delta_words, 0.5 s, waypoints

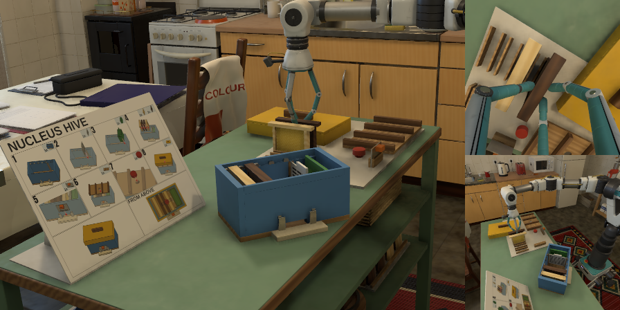R 160 527 1744, 0 100 0, 54 0 84, 24, tips 0 -22 200, 14 9 201, -14 9 201. Base. Camera 631, -2 34 94, 100 5 0

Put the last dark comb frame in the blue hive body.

R right 0 close 20t500523494i490483494m509482493 B500500500
